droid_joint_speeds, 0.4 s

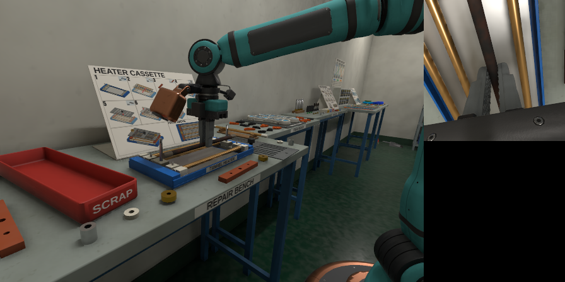R joints -53 -2 107 0 75 -65, 406 451 62, 0 -1 -100, -89 -46 0, 11. Camera -136 673 217, 89 -39 -25, -40 -92 3

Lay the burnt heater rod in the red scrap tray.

[-0.07, 0.07, -0.25, 0.00, 0.18, 0.31, 1.00]
